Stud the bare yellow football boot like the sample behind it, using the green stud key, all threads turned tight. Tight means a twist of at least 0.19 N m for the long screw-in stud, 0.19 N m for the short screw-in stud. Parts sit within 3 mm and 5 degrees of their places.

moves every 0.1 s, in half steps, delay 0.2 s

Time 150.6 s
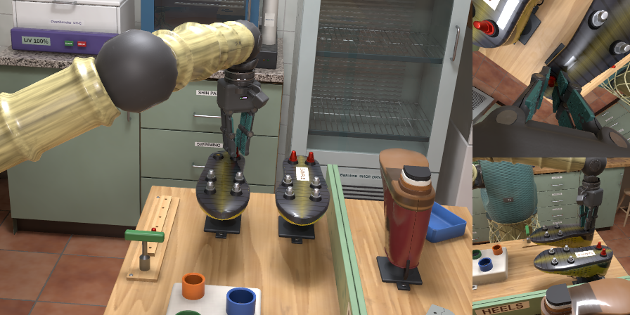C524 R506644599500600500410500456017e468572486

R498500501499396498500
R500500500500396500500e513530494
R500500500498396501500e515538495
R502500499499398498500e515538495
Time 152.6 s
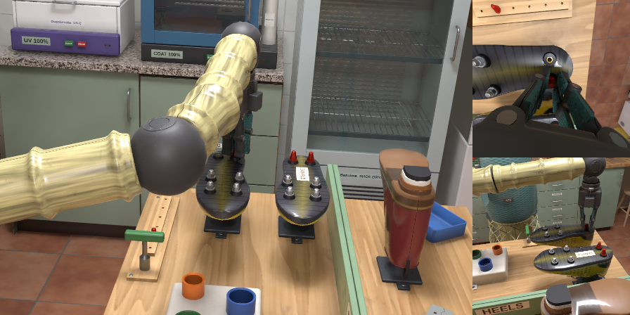C524 R506645599500600500532500595017e479601483

R500500500500402500500e503518503
R500502500500402500500e503516503
R498500501500412500490e503514501
R500498500500450500500
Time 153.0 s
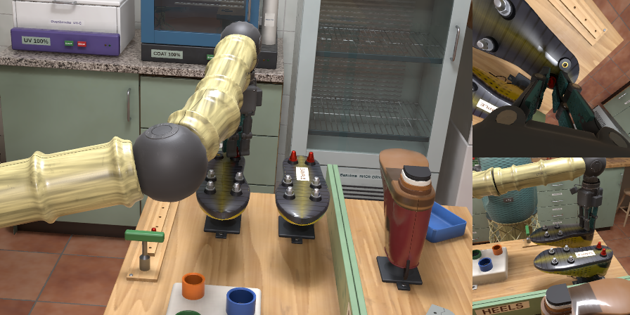C524 R506645599500600500459500591017e479605483

hold
hold
R500500500500514500500
R500500500500552500497e499494498
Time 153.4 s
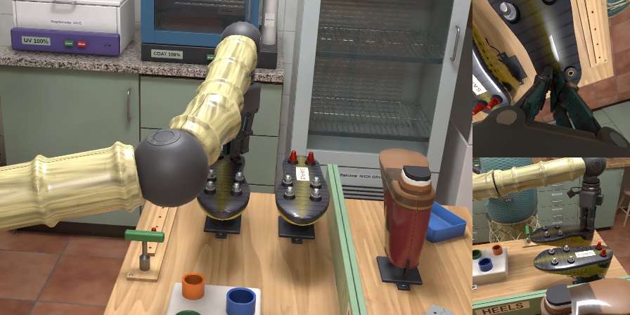C524 R506645599500600500426500567009e480606483

R500500500500588500500e499492496
R500500500500602500500e497486499
R500498500500602500500e497486497
R500498500500602500500
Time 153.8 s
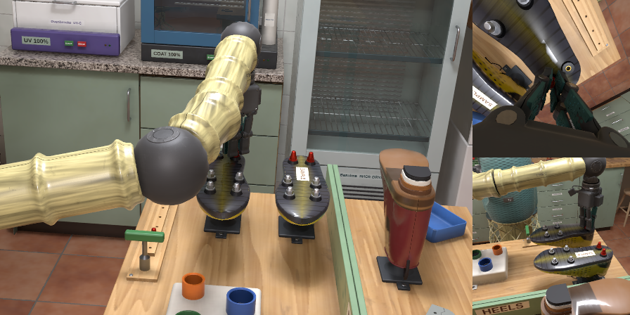C524 R506645599500600500455500589009e479605483

R500498500500602500500e496480499
R500498500500604500500e497488497
R500498500500604500500
R500498500500604500500e496480499
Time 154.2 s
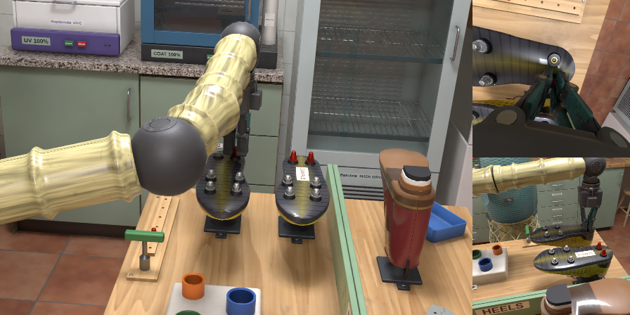C524 R506645599500600500531500595009e479601483

R500498500500604500500e496484499
R500498500500602500500e495484497
R500498500500602500500
R500498500500604500500e494476500
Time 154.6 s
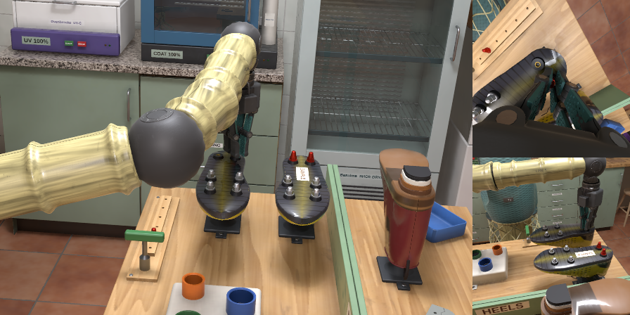C524 R506645599500600500589500545009e478598483

R500498500500602500500
R500498500500602500500e492476503
R500498500500604500500
R500498500502602499500e492474501
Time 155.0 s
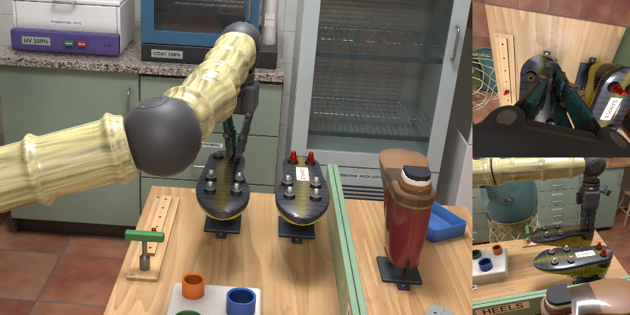C524 R506645599500600500595500469009e476592483

R500498500502602499500e494480500
R500498500500602500500
R500498500500604500500e489468504
R500498500500604500500
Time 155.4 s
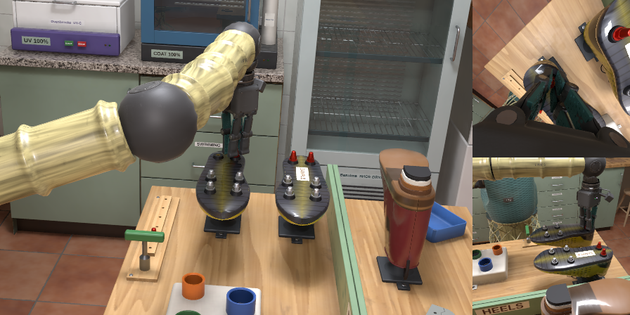C524 R506645599500600500546500411008e475588483

R500498500501602502500e487468504
R500498500500602500500e487472504
R500498500500604500500
R500498500500606500500e482464508
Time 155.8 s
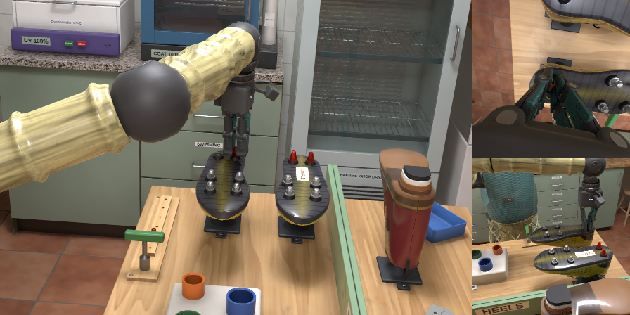C524 R506645599500600500469500405009e472580484

R500498500500602500500
R500498500500570500500e487476506
R500498500499534498508
R500498500500512500500
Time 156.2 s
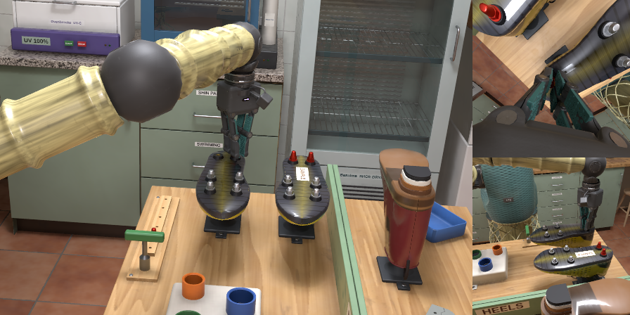C524 R506645599499600500411500455009e468573486

hold
hold
hold
hold
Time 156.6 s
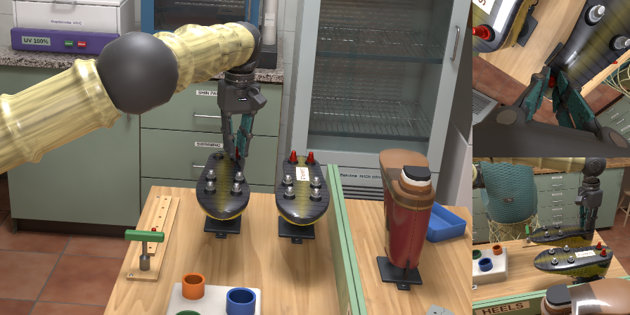C524 R506645599500600500405500470017e468571486

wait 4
R498482501
R497462499500498500511
R489450491499490498500e491480486
R475450481500478500500e494482470
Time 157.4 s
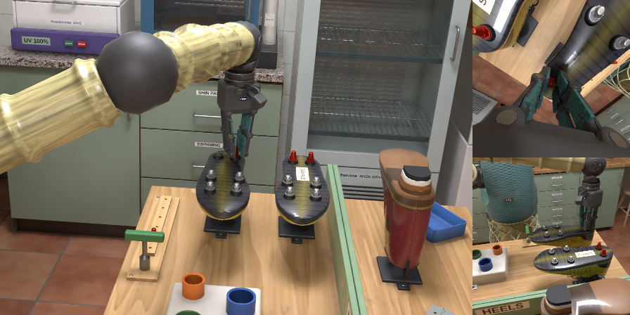C524 R506644599500600500405500469017e467571486

R449468462500466500500e495480447
R426486443500458500500e495482423
R415496436500456500500e497488417
R414500434500454500500e498494418
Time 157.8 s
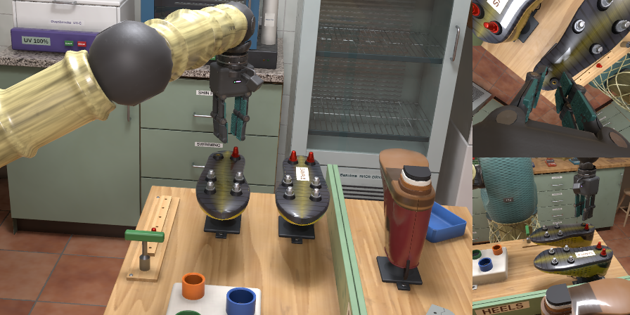C524 R500634595500600500411500455028e466566480

R412502435499454503500e495496422
R412504435499454503500e494500426
R418518439499454503500e500512432
R426540445498454501500e507524445
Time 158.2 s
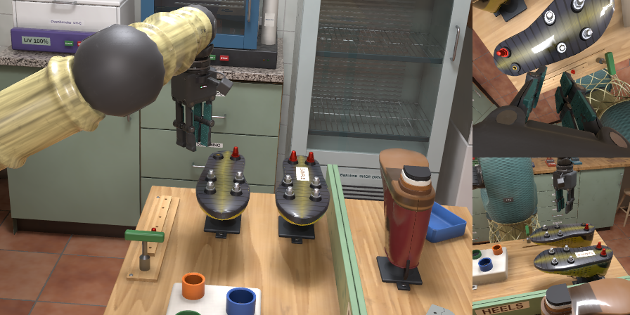C524 R481634580501600500432501427028e464564461

R449572462498454501500e518542465
R475594481499454503500e527558487
R490606495499454503500e534568501
R497600499498458501500e532566508
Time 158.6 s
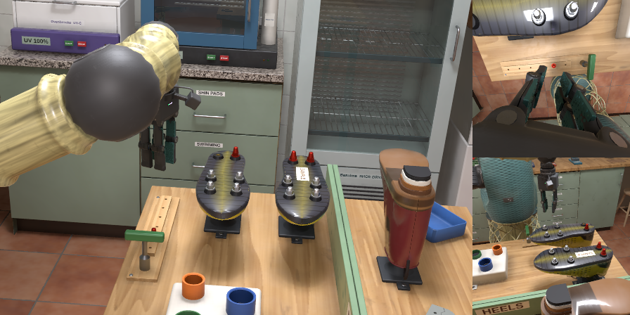C524 R466643568502600500461501408028e465568449

R498586501500470500500e524554509
R498572501500482500500e517542507
R500554500500492500500e513530506
R501538502e508520506
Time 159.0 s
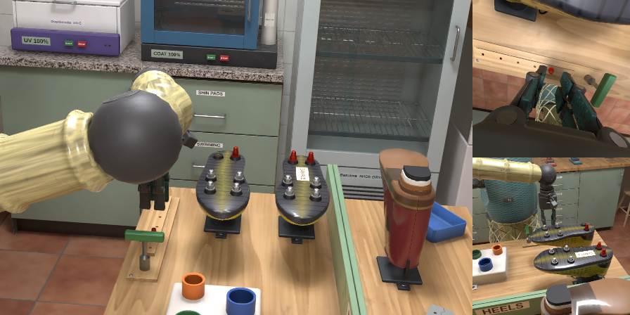C524 R465664568500600500490500400028e472582450

R500518500500500500500
hold
hold
hold
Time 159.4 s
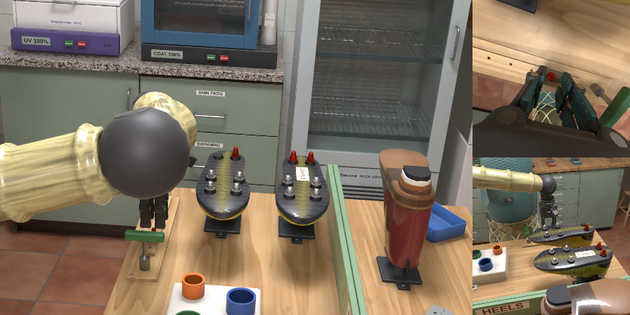C524 R465673568500600500494500400028e474587451

R498518501
R498536501
R499538503e508522506
R500528500
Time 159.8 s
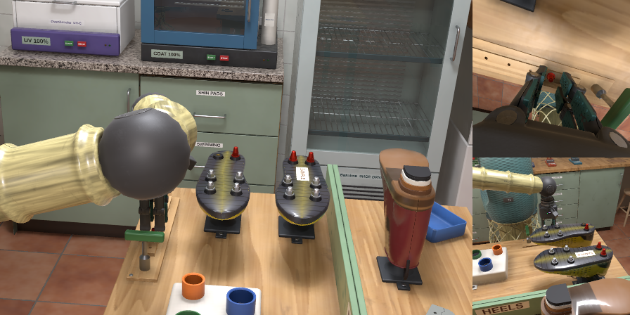C524 R464676568500600500494500400028e474587452

R500514500
R498504501
hold
R500500500500500500479
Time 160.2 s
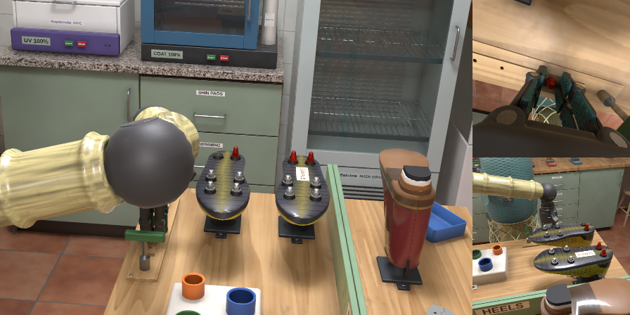C524 R465681568500600500494500400028e475590453

hold
hold
hold
hold
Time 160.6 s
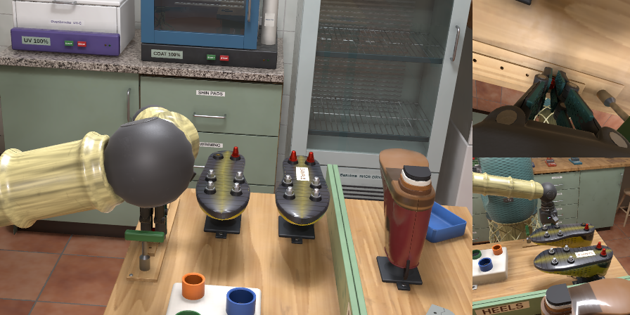C524 R464681568500600500494500400009e475590453

hold
R500486500500500500497
R500472500500498500500
R500456500500490500500e493484492
R500444500500476500500e494486487
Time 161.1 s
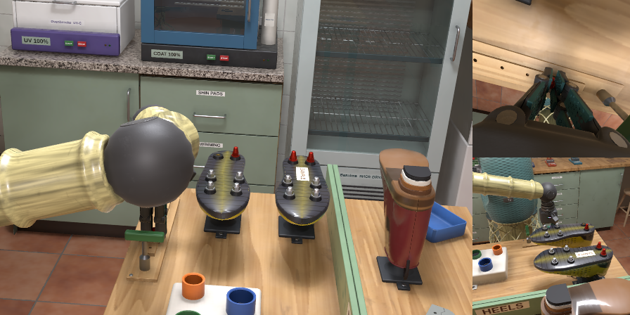C524 R465680568500600500494500400009e475590452

R500434500500446500500e495490485
R500432500499416498500e496494489
R500430500499402498500e499502490
R500430500498400501500e500504494
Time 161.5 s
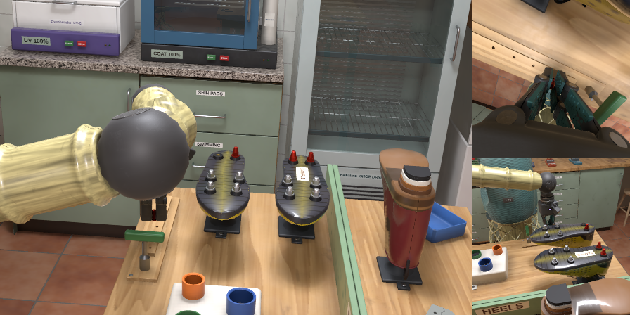C524 R464668568500600500516500401008e474586450

R500432500498398501500e501506496
R500432500499398498500e501506497
R504432505499400498500e503506503
R510432511497400499500e504506513
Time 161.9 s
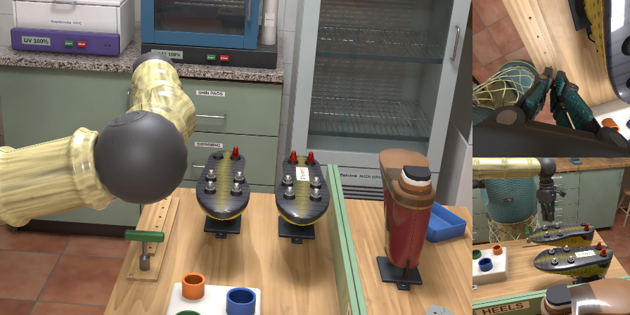C524 R465653568500600500580500440008e473587448

R520444521497400499500e508514525
R532458532500402500500e512522536
R541472539500404500500e515526544
R544486544499408498500e514528548
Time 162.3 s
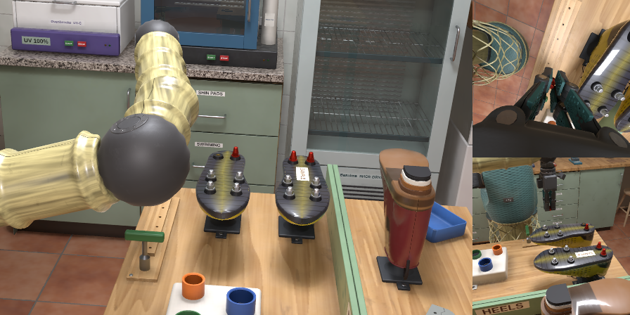C524 R467638570500600500599500512008e474589450

R543496547499408498500e513532552
R545500546499408498500e512532553
R545500546499408498500e510528554
R545502546499408498500e507522552
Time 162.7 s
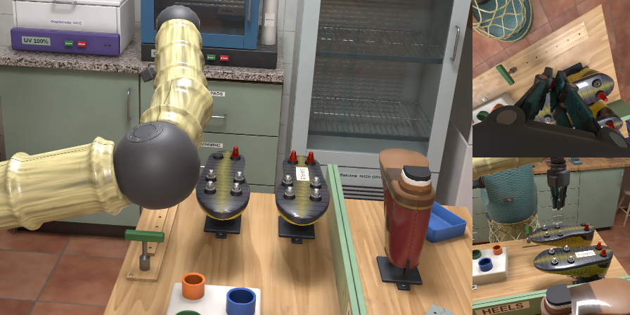C524 R476634579499600500567500574008e478595460

R543502547501408497500e506524549
R544502544501410497500e504522549
R544502544499410498500e501520548
R540508543499410498500e498506545
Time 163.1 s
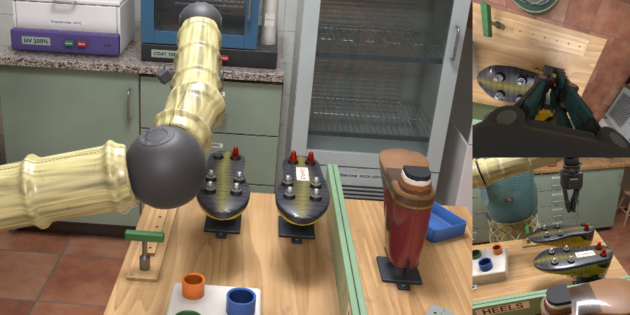C524 R486634589499600500503500600008e479601472

R531524536499412498500e491468528
R525536523501420497500e490460514
R512536511501444497500
R504532505502468499500
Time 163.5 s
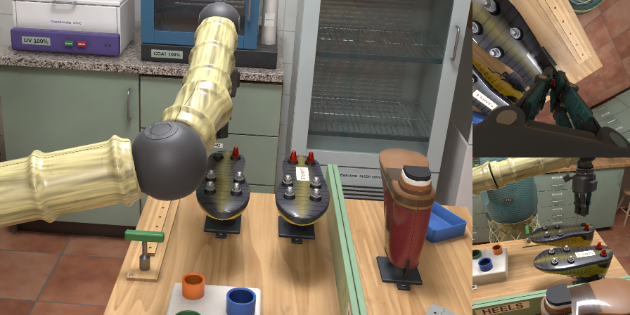C524 R495636598499600499440500580008e479601481

R501518502502486499500
hold
hold
R500500500500500500500
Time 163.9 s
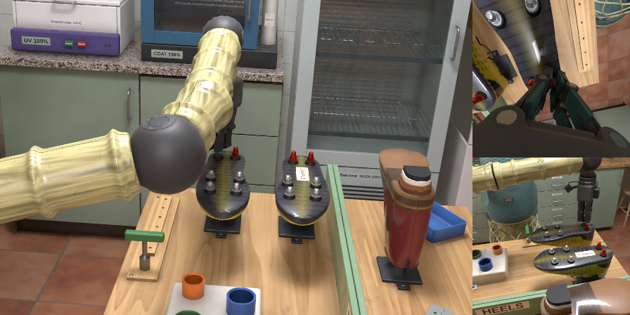C524 R497643600500600500419500559008e479600482

hold
hold
R500502500
R500506500
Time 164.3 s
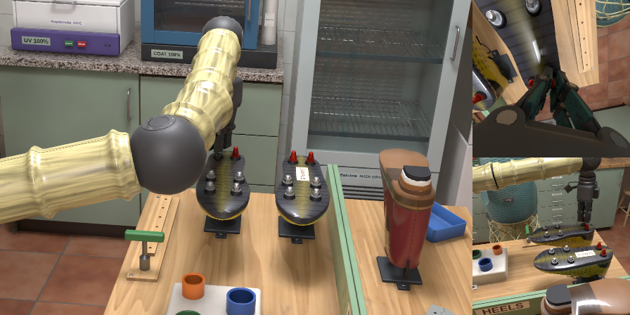C524 R497643600500600500419500559008e479600482

R500508500
R500510500
R500510500
R500510500
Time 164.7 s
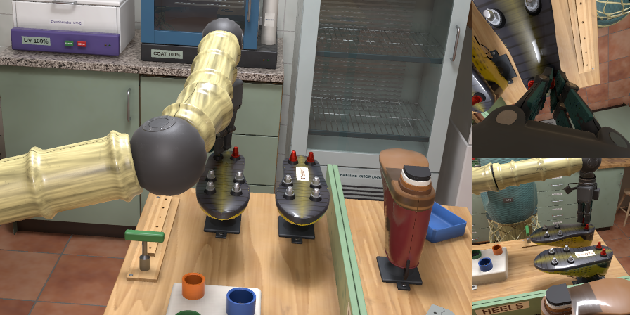C524 R497644600500600500419500559008e479601481

R500510500
R500512500
R500500500
R500498500500500500504
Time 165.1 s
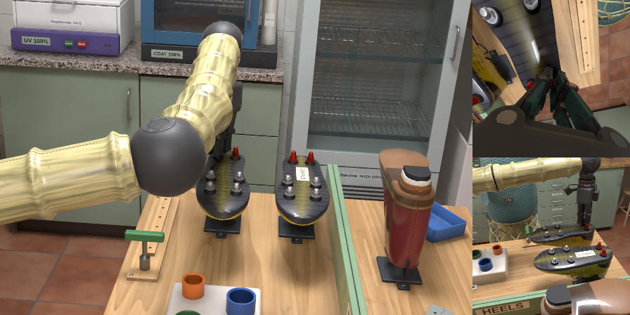C524 R497645600500600501419500559009e479601481

hold
hold
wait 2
R500500500500544500500e498492501
R500500500500588500500e496482501
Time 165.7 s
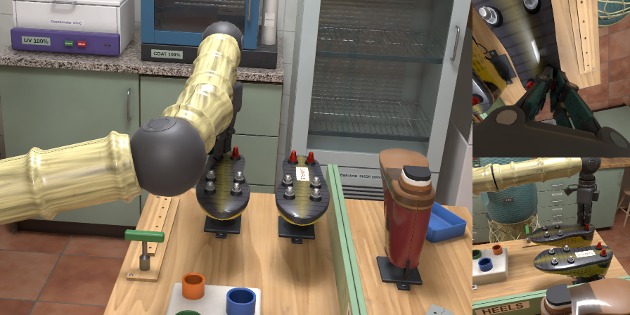C524 R497645600500600501419500559009e479601481

R500500500500602500500e495476504
R500500500500602500500e494476500
R500500500500604500500e494476500
R500500500501606502500e494476500
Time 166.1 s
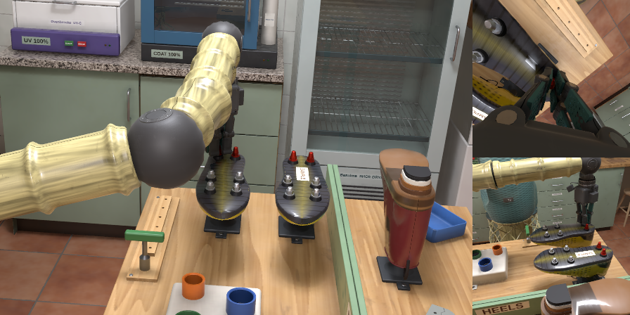C524 R497645600500600500468500595009e478598481

R500500500501604502500e492474501
R500500500500602500500e492474501
R500500500500604500500
R500500500500604500500e491470503
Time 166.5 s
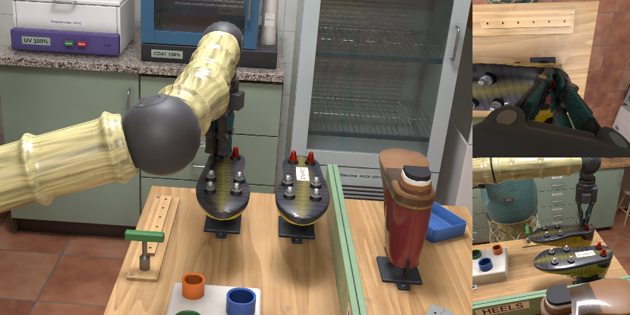C524 R497645600500600500546500589009e476592481

R500500500500604500500
R500500500500604500500e489470504
R500500500500604500500
R500498500500604500500e487468504
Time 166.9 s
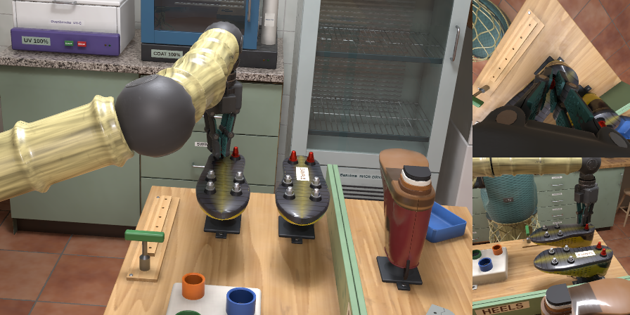C524 R497646600500600500595500530009e474585481

R500498500500602500500
R500498500501604502500e484464508
R500498500500604500500e484466508
R500498500500604500500
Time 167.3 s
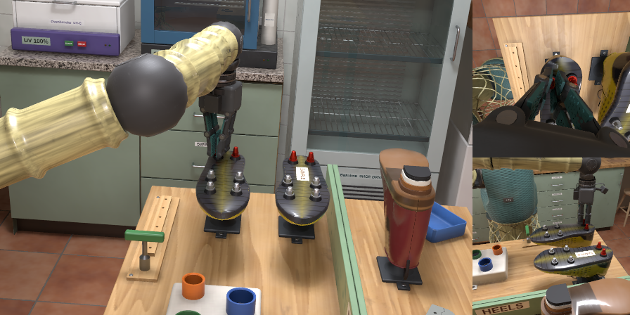C524 R497646600500600500588500453009e471578483

R500496500500606500500e476456510
R500496500500608500500
R500496500500610500500e473454515
R500494500500610500500
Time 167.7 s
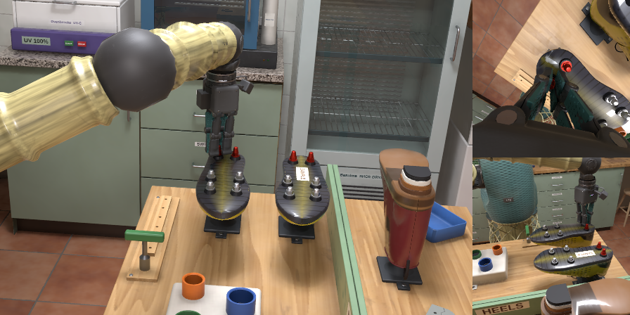C524 R497646600500600500527500404009e467570485

R500494500500608500500e468454519
R500494500500608500500e467456520
R500494500500612500500e462452524
R498492501499602498500e462454525
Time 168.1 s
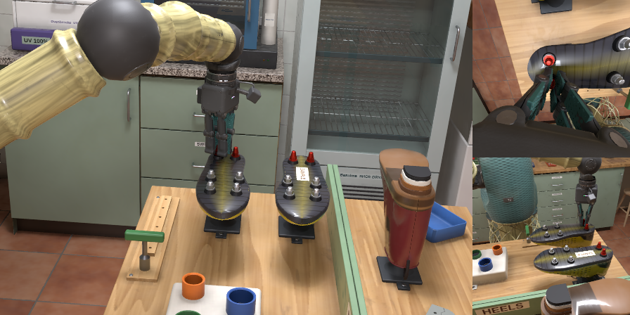C524 R497646600499600500447500415009e461560488

R500492500499560498500
R500492500500520500500
hold
hold
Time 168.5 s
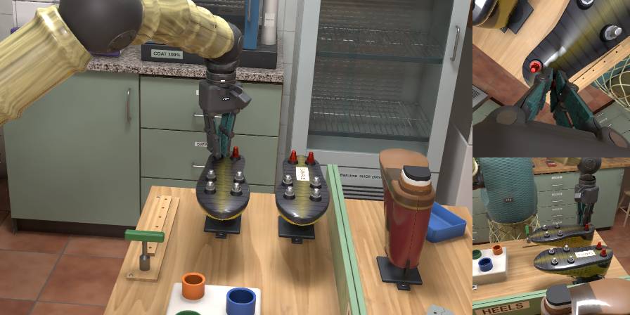C524 R497646600500600500409500459009e454552493

R498496501501498497510
R498496501502498499508
R498480501500500500500
R500470500498492501500
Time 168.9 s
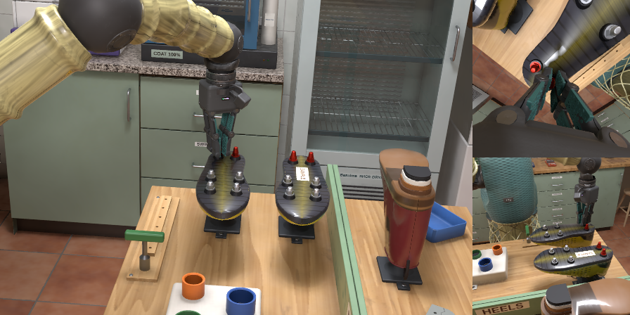C524 R497645600500600500409500459015e454551493

R500476500500452500500e514514485
R500492500500410500500e533540474
R503502497500392500500e540548474
R500502500500390500500e537548477
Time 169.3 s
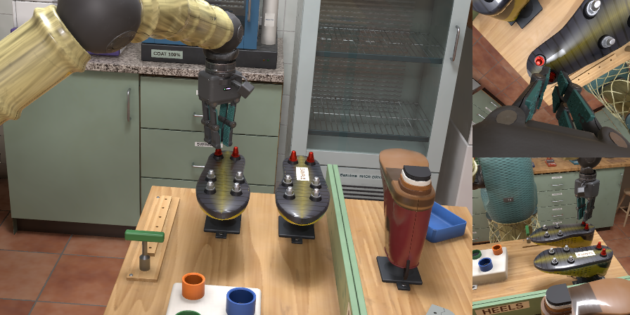C524 R496640600500600500422500438017e454552491

R499500503499392498500e534546482
R500500500499392498500e531546485
R500502500498390501500e527544487
R500502500498392501500e526544489
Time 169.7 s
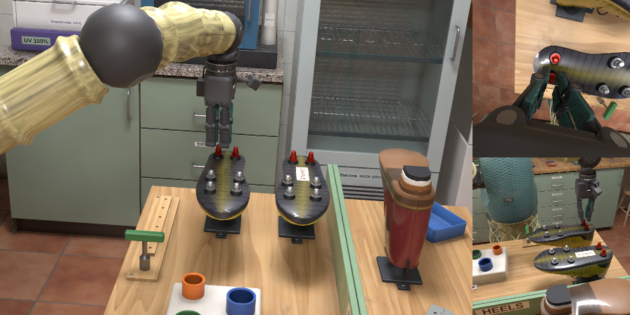C524 R497640600500600500494500400017e462562486

R500500500499394498500e524542490
R500500500499396498500
R500500500500396500500e519538494
R498500501500398500500e520540495
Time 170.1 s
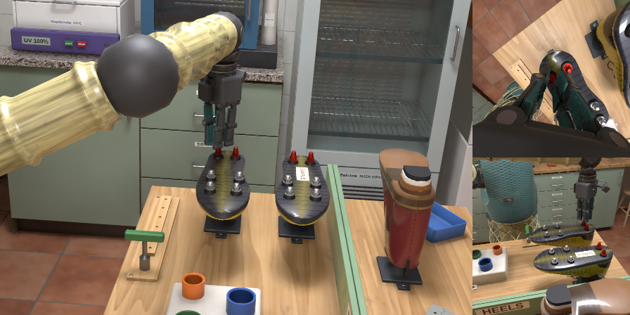C524 R497641600500600500569500428017e468572483

R500500500500398500500e517538494
R498500501499396498500e515534499
R498500501499396498500e515534499
R500500500497398499500e513534500
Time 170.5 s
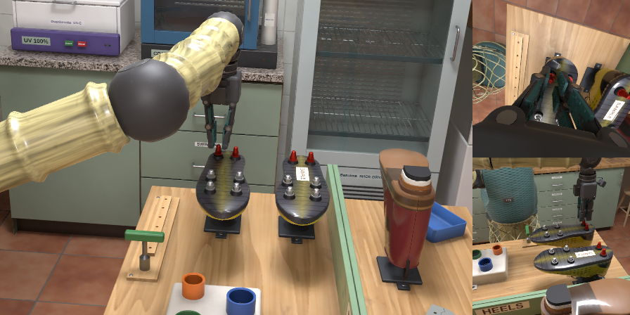C524 R497640600500600500600500499017e472580482

R500500500498396501500
R498502501500396500500e511530501
R499500503500398500500e510532499
R500500500499396498500e509530501
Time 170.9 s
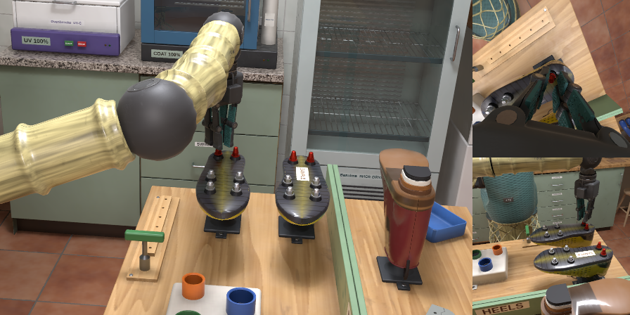C524 R497641600500600500571500570017e475587482

R500500500499396498500
R500500500500396500500e507522502
R500500500500396500500e509530501
R500502500499396498500e508526504
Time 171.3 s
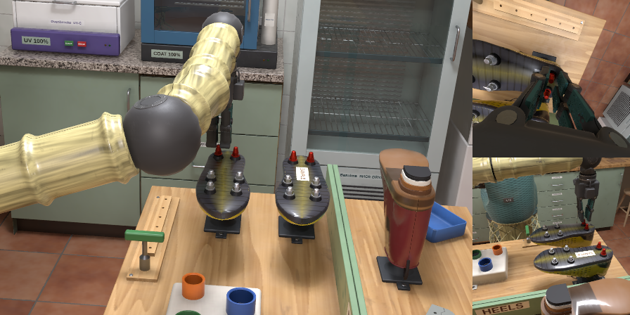C524 R497640600500600500500500600017e476593481

R498500501499396498500e505520503
R498504501500406500500e505520503
R500520500500446500500
R500532500500482500490e506522498
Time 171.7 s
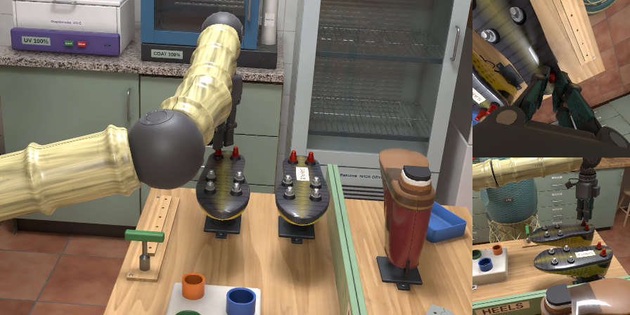C524 R496641600500600500429500570017e478598482

R500522500e504516499
Re501504502
hold
R500498500500512500500
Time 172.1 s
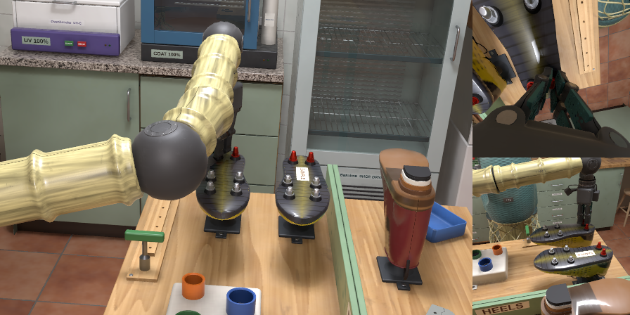C524 R497645600500600500419500558009e479602481

R500498500500550500497e498490501
R500498500500586500500e497486499
R500498500500600500500
R500498500500602500500e494474502
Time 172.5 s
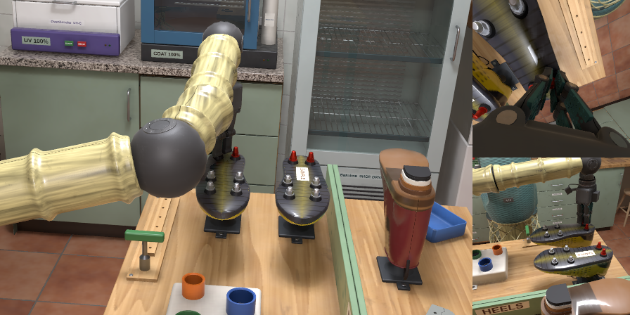C524 R497645600500600500436500577009e479601481

R500498500500604500500e495482497
R500498500500604500500
R500498500500604500500e493476498
R500498500500604500500
